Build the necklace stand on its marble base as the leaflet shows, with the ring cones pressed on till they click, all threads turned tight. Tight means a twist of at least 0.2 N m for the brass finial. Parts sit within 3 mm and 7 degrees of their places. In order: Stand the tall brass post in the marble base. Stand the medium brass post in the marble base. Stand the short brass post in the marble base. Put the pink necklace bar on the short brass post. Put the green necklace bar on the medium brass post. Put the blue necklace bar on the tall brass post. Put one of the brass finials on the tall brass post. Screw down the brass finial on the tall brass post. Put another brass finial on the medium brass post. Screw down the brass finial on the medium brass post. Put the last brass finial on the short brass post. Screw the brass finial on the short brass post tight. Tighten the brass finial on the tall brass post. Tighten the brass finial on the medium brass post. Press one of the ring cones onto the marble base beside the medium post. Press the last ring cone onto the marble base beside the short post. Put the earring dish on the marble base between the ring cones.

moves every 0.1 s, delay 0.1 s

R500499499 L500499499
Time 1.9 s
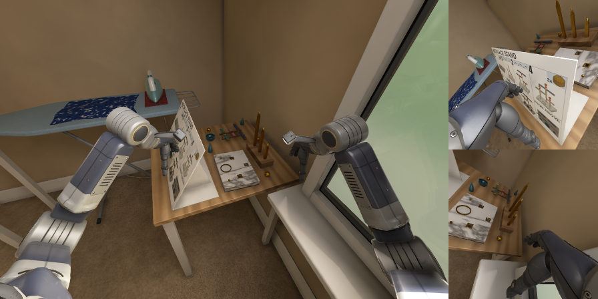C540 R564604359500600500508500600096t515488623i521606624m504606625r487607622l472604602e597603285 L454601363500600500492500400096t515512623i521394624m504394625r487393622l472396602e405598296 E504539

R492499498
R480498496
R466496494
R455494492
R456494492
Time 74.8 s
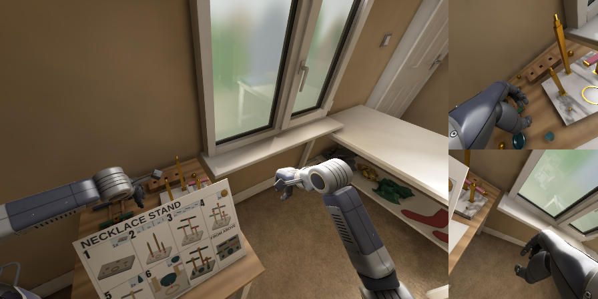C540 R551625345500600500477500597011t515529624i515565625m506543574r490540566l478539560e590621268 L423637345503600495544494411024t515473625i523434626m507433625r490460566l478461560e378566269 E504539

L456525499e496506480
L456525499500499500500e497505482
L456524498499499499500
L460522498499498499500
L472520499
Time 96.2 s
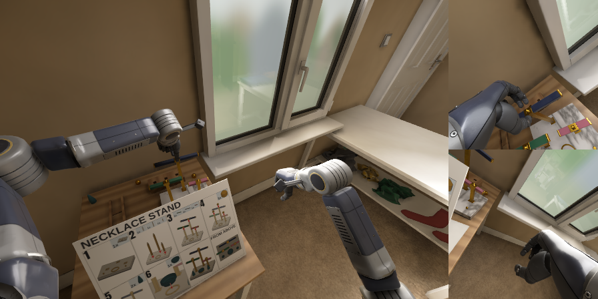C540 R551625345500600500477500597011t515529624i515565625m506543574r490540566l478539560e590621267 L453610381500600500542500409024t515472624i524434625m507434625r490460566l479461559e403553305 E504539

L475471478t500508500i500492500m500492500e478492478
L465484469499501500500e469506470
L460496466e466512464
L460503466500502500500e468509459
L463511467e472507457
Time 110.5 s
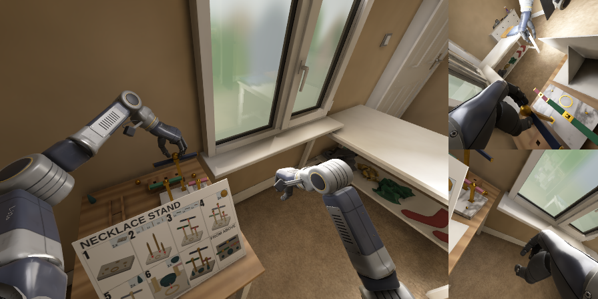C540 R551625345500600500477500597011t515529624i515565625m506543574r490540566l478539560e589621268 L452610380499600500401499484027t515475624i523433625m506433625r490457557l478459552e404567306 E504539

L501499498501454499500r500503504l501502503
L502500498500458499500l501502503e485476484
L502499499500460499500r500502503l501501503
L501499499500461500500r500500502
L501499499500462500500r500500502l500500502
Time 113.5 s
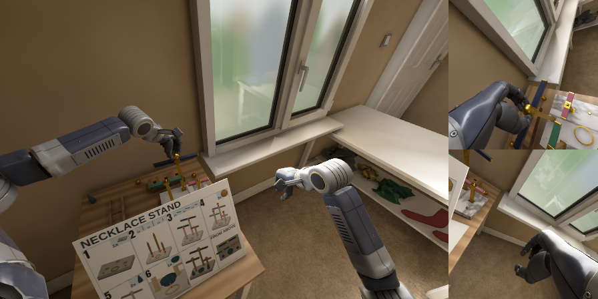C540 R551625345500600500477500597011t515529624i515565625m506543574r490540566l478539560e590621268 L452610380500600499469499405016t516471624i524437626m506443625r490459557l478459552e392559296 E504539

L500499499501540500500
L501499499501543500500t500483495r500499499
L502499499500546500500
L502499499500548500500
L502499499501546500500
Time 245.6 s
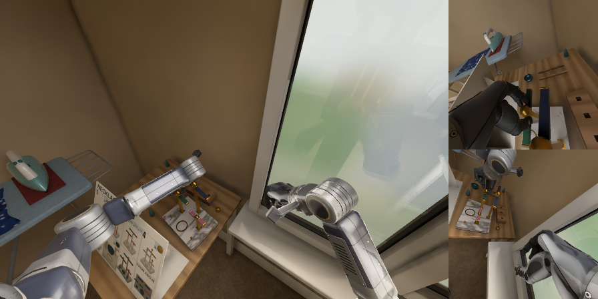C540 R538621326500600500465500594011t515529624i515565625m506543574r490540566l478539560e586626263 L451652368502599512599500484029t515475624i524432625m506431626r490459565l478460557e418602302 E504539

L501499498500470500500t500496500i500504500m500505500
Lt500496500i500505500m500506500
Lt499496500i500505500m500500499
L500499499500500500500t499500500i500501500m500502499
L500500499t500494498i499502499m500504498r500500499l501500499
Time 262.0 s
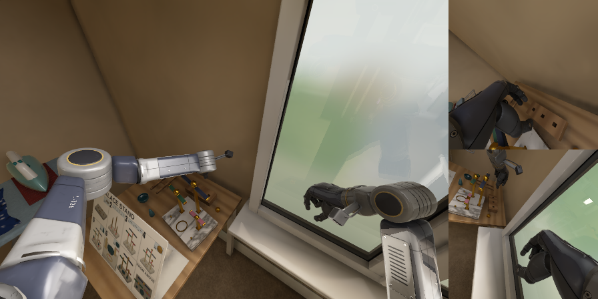C540 R568619323500600500465500594011t515529624i515565625m506543574r490540566l478539560e591626251 L479646388499599514541513410038t515480624i524427625m506427625r490460566l478461559e427571318 E504539

L533541483507501505500e541528502
L528544481505501505500e539529498
R499499499 L522545481502502504500e534529494
L510546482497504502500e520526492
L498545482493505500500e505522492
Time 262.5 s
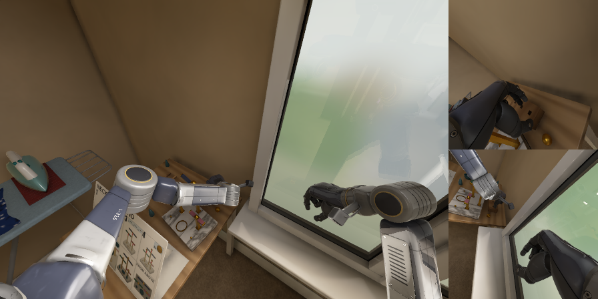C540 R568619323500600500465500594011t515529624i515565625m506543574r490540566l478539560e591626252 L495669380491597522537524410038t515480624i524427625m506427625r490460566l478461559e447586318 E504539

L491536486491505498500e494515494
L489524490492504498500
L492512495495503499500
L496503498
L498499499499500500500
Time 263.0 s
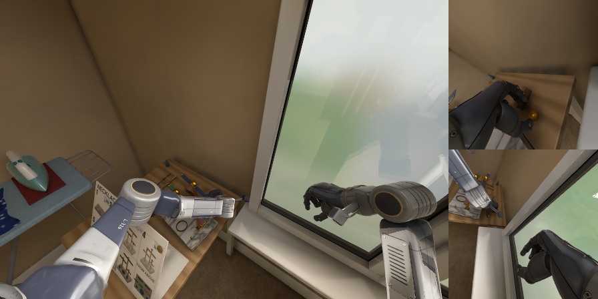C540 R568619323500600500465500594011t515529624i515565625m506543574r490540566l478539560e591626252 L493686373493599510529511405038t515480624i524427625m506427625r490460566l478461559e446593315 E504539

hold
hold
hold
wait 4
L499509499
L499518499
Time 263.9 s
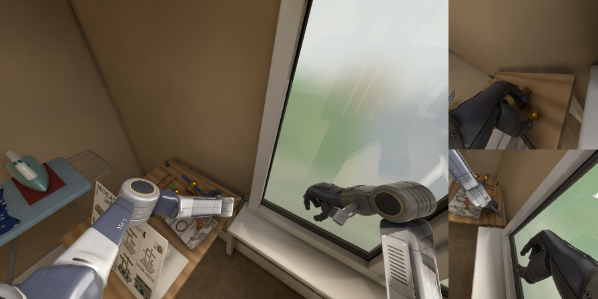C540 R568619323500600500465500594011t515529624i515565625m506543574r490540566l478539560e591626252 L493686373493599509529511405038t515480624i524427625m506427625r490460566l478461559e445593315 E504539

L500520499
L500517499
L500510499
L499503499
R498499499
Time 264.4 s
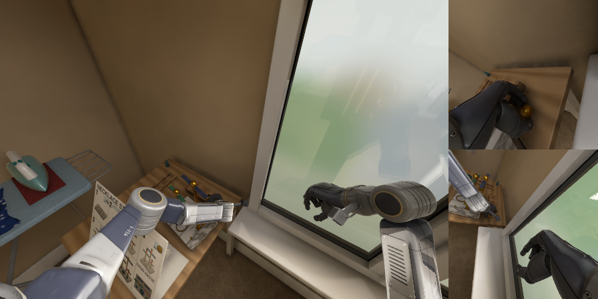C540 R568619323500600500465500594011t515529624i515565625m506543574r490540566l478539560e591626252 L493695373493599509529510405038t515480624i524427625m506427625r490460566l478461559e449599312 E504539

Lt500495500i500504500m500504500
Li500505500m500505500
Lt500495500i500505500m500505500
Lt500496500i500505500m500505500
Lt500497500i500505500m500505500
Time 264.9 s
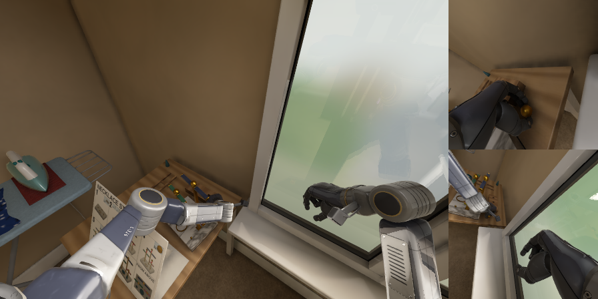C540 R568619324500600500465500594011t515529624i515565625m506543574r490540566l478539560e591626252 L493695373493599509529511405028t515475624i524431625m506432625r490460566l478461559e449599312 E504539

Lt500497500i500505500m500505500
Lt500496500i500505500m500505500
Lt499500500i500501500m500501500
Lt500493498i499503499m500503498r500500499
Lt501486496i499505498m500505497r500500497l501500497
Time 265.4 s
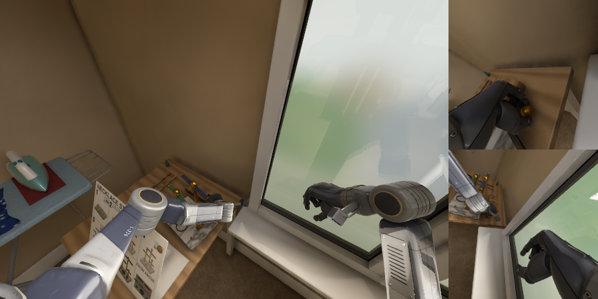C540 R568619324500600500465500594011t515529624i515565625m506543574r490540566l478539560e591626252 L493695373493599509529511405021t515473625i524437626m506437626r490460566l478461559e449599312 E504539

Lt502482495i499508498m499508497
Lt501484495i499508497r500500497
Lt501484495i499509497m500509497r500500497l501500498
Ll501499498
Lr500500497l500500498
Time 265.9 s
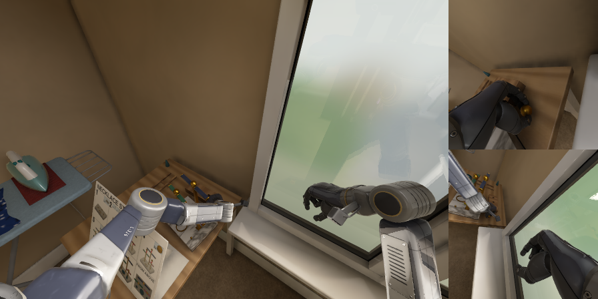C540 R568619323500600500465500594011t515529624i515565625m506543574r490540566l478539560e591626252 L493695373493599509529511405018t515470624i524437625m506438625r490460562l479461556e449599312 E504539

L500498498t501488497i499506498m499506497l500500498
L501490493501497500500t501489497r500499497l500500498e499493503
L502480485502494501500l500499498
L505473472503492502500m500505498
L508470462503490502500t501488497r500499499l500499499
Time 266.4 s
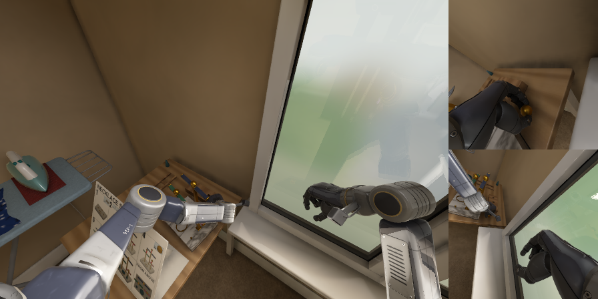C540 R568619323500600500465500594011t515529624i515565625m506543574r490540566l478539560e591626252 L493691370492599510533512406018t515471624i524437625m506438625r490459558l479460553e448597313 E504539

L508470456503490502500t501486496i498507498m500506498l500499499e501492504
L509472453503492501500t502484496i498508498m500507498r500499499e503493503
L509475451502496501500t502483495m500508497r499499499e503497501
L508477450501498501500i499509497r499499499e503500500
L503477451501500500500t501484495r500499499e499499501
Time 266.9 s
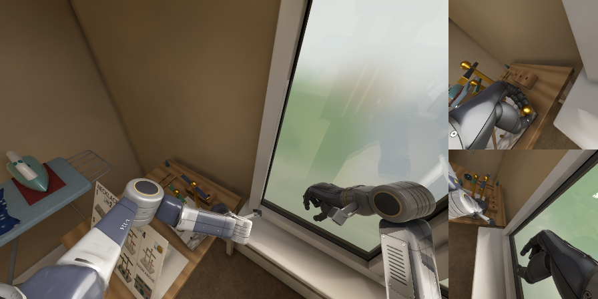C540 R568619324500600500465500594011t515529624i515565625m506543574r490540566l478539560e591626252 L498676347488598514546518413018t516470624i524437625m506438625r490458556l478459551e448593315 E504539

L494477456501502498500e491497501
L476478477500502497500e472490502
L461479500499501497500e454481502
L454483518498501497500e447475499
L455487527498503497500e447471495
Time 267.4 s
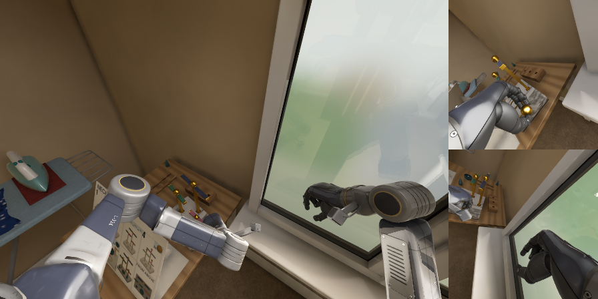C540 R568619324500600500465500594011t515529624i515565625m506543574r490540566l478539560e591626252 L490664332492598516545518412018t515470624i524437625m506438625r490457556l478459551e436589316 E504539

L462490531496508500500e454469493
L470492530495511502500e466470493
L482499521496509502500e482480496
L492506511498506502500
L498506504499504501500
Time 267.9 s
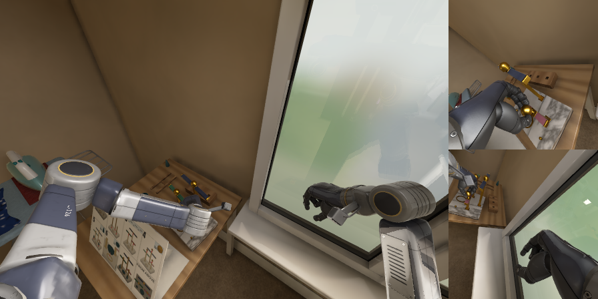C540 R568619324500600500465500594011t515529624i515565625m506543574r490540566l478539560e592626252 L472660347494599510533511406018t515470624i524437625m506438625r490457556l478459551e416574313 E504539

L500502501
L500500500
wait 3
R500500499
hold
hold
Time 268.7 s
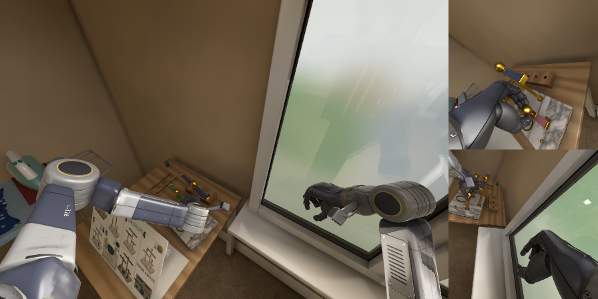C540 R568619324500600500465500594011t515529624i515565625m506543574r490540566l478539560e591626252 L472662348494599509530510405018t515470624i524437625m506438625r490457556l478459551e416574313 E504539

hold
L501501498
L501501497
L501502497
L500503498
L500503499
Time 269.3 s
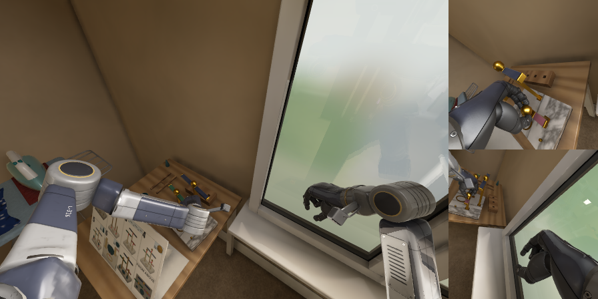C540 R568619324500600500465500594011t515529624i515565625m506543574r490540566l478539560e591626252 L472663348494599509530510405018t515470624i524437625m506438625r490457556l478459551e416575313 E504539

L500503499
L500503499
L500503499
hold
hold
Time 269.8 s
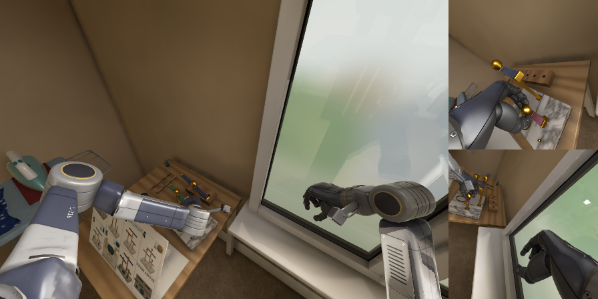C540 R568619324500600500465500594011t515529624i515565625m506543574r490540566l478539560e591626252 L472664348494599509530511405017t515470624i524438625m506439625r490457556l478459551e416576313 E504539

L499502499
hold
hold
L499498498t503484495m500506498
L499494498
L499493500t503486496i498508498m500505498
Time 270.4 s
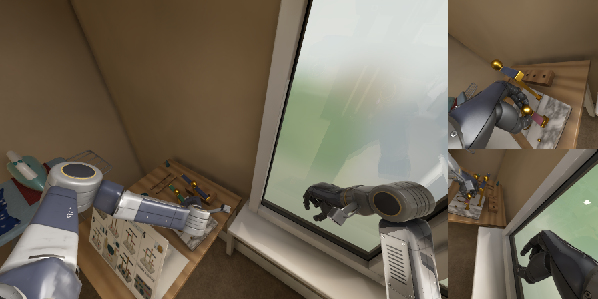C540 R568619324500600500465500594011t515529624i515565625m506543574r490540566l478539560e591626252 L472664348494599509530511405017t515470624i524437625m506439625r490457556l478459551e416576313 E504539

Lt502489497i498507498m500504498
L500498499t501489497m500504499
hold
hold
L500499499
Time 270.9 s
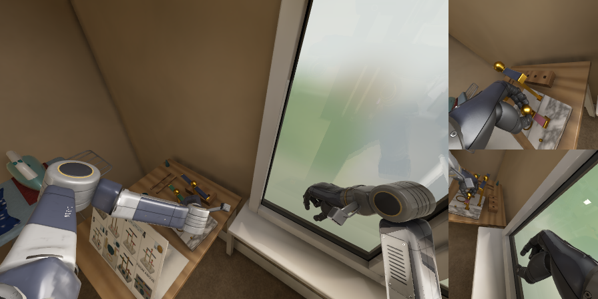C540 R568619324500600500465500594011t515529624i515565625m506543574r490540566l478539560e591626252 L472662348494599509530510405018t516470624i523437625m506438625r490457556l478459551e416575313 E504539

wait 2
L499500499
L499502499
L499503499e501499501
L499503499
L499503499
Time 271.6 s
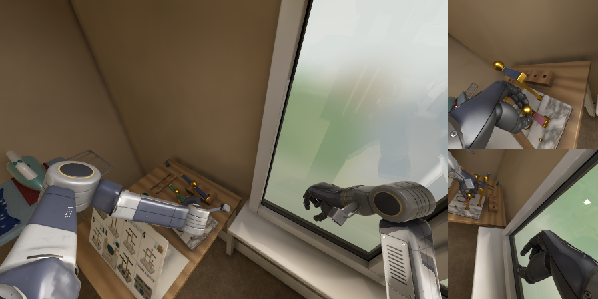C540 R568619324500600500465500594011t515529624i515565625m506543574r490540566l478539560e591626252 L472663348494599509530510405018t516470624i523437625m506438625r490457556l478459551e416575313 E504539

L500503499
L500503499
L500504499t500488497
Lt500487496i499509498m500505498
hold
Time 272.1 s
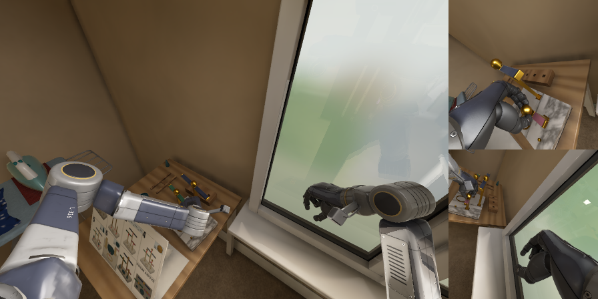C540 R568619324500600500465500594011t515529624i515565625m506543574r490540566l478539560e591626252 L472665348494599509530510405018t516470624i523437625m506438625r490457556l478459551e416576313 E504539

Lm500506497
hold
hold
L498499500500524500500t501489497i499507498m500505498
L497500500500548500500e453489473
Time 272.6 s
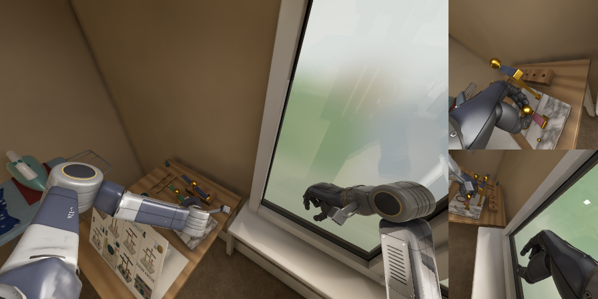C540 R568619324500600500465500594011t515529624i515565625m506543574r490540566l478539560e591626252 L472665348494599509530510405018t515470624i524437626m507438625r490457556l478459551e416576313 E504539

L496500498500556500500t501488497e443499459
L496500498501554499500t501489497e455499462
L497499499501537499500t500495499i499503499m500502499e476496478
L500499500t500501500i500499500m500499500
L502499500501504500500t500502500i500498500m500498500
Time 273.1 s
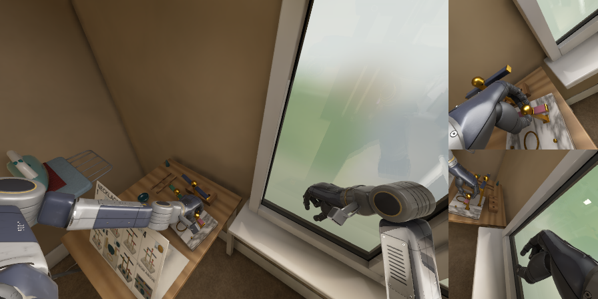C540 R568619324500600500465500594011t515529624i515565625m506543574r490540566l478539560e592626252 L472665348502599511448510415018t516471624i524437626m507438626r490457556l478459551e396572299 E504539

L501499499501500500500t500503500i500497500m500497500
L501499498500483500500t500504500i500496500m500496500
L501498498500463499500e509539497
L501499498500453500500t500501500i500497500m500496500r500501502l500501501
L502499499500451500500r500502506l500501504e532548508
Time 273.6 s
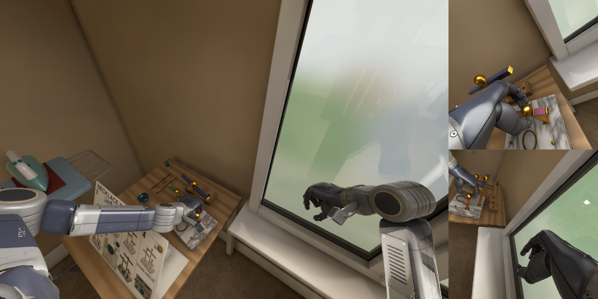C540 R568619324500600500465500594011t515529624i515565625m506543574r490540566l478539560e592626252 L472665348500599511469511405028t515475624i524432626m507433626r490457556l478459551e396580297 E504539

L502500500500451500500i500500499r500501505l500501503
L501500501500451501500r500501503l501501505e547538512
L500500499500451501500r500500502l501501504
L501500498500451501500r500500502l501501504e552525511
L500500498500450501500m500501499r500500502l500500502
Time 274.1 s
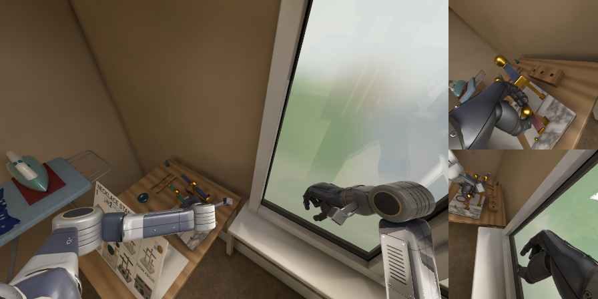C540 R568619324500600500465500594011t515529624i515565625m506543574r490540566l478539560e591626252 L472665349492599507556510418029t515475624i524431625m507431626r490459562l479461557e417603301 E504539

L500500499500452501500t500499500i500501500m500504499r500500504e547511509
L500500499499468500500t500496501i500503501m500506500l500500501
L500500499500488500500t500496500
Lt499495500i499504500m500505500
L499499499t499500500i499506500m500501500
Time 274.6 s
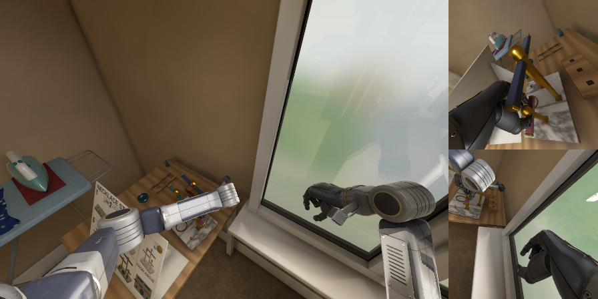C540 R568619324500600500465500594011t515529624i515565625m506543574r490540566l478539560e591626252 L472665348489599500595511470023t516473625i524434626m507435626r490459566l479461560e435608304 E504539

Li500506500
Lt500497499i500501500m499502499
Lt501489498i500502499m499505498r500500498l500500499
Lt501485496i499504498m500507497r500500497l501500497
Li499505498
